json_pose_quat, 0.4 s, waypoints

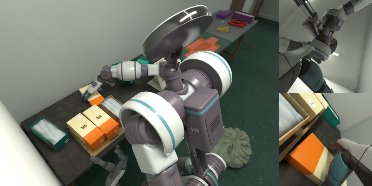R 819 -19 31, 34 -5 -94, 15 99 0, 119, tips 21 -20 149, 30 136 150, 6 137 151. L 215 306 305, 56 15 82, 60 61 -52, 119, tips 21 14 152, 30 -130 154, 6 -130 154. Base. Camera -184 508 1100, 49 -52 -70, -73 -69 0
{"right": {"position": [0.819, -0.019, 0.031], "rotation": [0.176, 0.072, 0.982, -0.014], "gripper": 0.119, "thumb": [0.021, -0.020, 0.149], "index": [0.030, 0.136, 0.150], "middle": [0.006, 0.137, 0.151]}, "left": {"position": [0.215, 0.306, 0.305], "rotation": [0.866, -0.196, 0.232, -0.398], "gripper": 0.119, "thumb": [0.021, 0.014, 0.152], "index": [0.030, -0.130, 0.154], "middle": [0.006, -0.130, 0.154]}, "base": [0.000, 0.000, 0.000]}

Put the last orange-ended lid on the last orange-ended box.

{"right": {"position": [0.819, -0.019, 0.032], "gripper": 0.101, "thumb": [0.024, 0.002, 0.155], "index": [0.030, 0.120, 0.154], "middle": [0.006, 0.123, 0.154]}, "left": {"thumb": [0.021, 0.013, 0.152]}}
